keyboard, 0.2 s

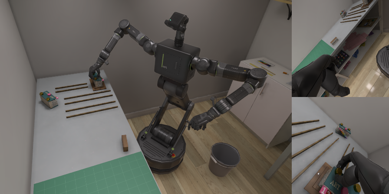R -384 894 1410, 0 100 0, -87 0 -49, 18, tips 15 30 125, 24 62 125, 7 64 125, -10 43 56, -22 42 51. L 366 844 813, 0 100 0, 100 0 5, 52, tips 15 -1 124, 15 -93 125, 6 -44 74, -9 -40 66, -21 -39 60. Base. Camera 1811, 4 61 80, 100 -6 0

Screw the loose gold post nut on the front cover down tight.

R> a1 e4 x15
